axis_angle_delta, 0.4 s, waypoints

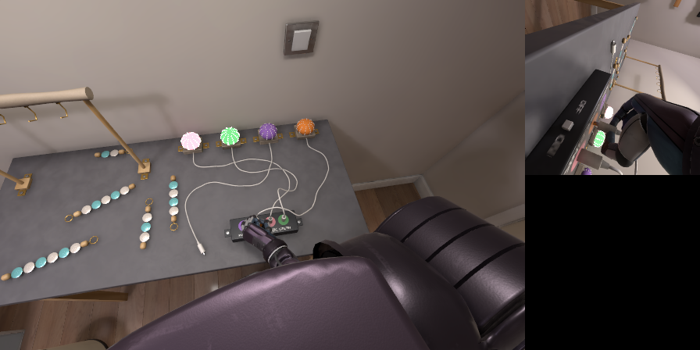R 318 -100 862, 80 -40 -44, 48 87 8, 3, tips 14 27 90, 15 47 92, 6 38 52, -9 36 47, -18 35 43. Base. Head -24 62. Camera 108 -28 1532, 44 -19 -88, -40 -91 0

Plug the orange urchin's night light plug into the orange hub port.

position: -0.1 0.0 -0.3; rotation: 0.12 0.99 0.11 0.2; gripper: 0.1; thumb: 0.1 0.6 -0.2; index: 0.1 -0.7 -0.3; middle: 0.0 0.0 0.0; ring: 0.0 0.0 0.0; little: 0.0 0.0 0.0
base: 0.0 0.0 0.0
